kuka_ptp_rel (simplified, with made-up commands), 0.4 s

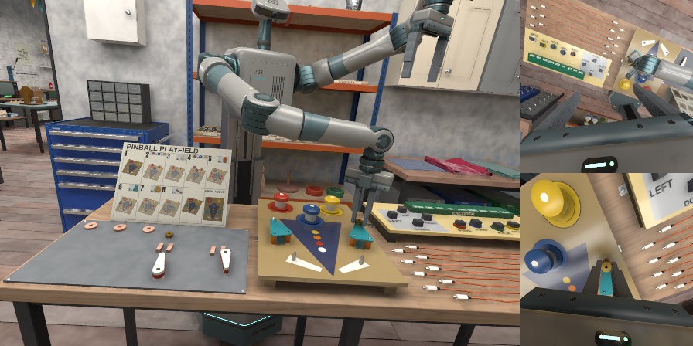R joints 72 4 -88 68 -107 84 -53, 657 56 88, 0 0 -100, 89 46 0, 23. L joints 120 35 -97 83 -67 103 -130, 631 232 533, 0 0 -100, 0 -100 0, 128. Torso joints 833. Base. Camera 1130 -598 452, -82 48 -30, 48 87 7

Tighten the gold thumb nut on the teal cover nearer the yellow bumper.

R: PTP_REL {A1 -2.68, A2 -0.29, A3 4.93, A4 -0.36, A5 -3.94, A6 3.28, A7 46.00}
R: GRIP(0.1)
L: PTP_REL {A1 -0.02, A2 0.04, A3 -0.01, A4 0.20, A5 -0.01, A6 -0.08, A7 0.14}
SET_torso({t1 0.9})
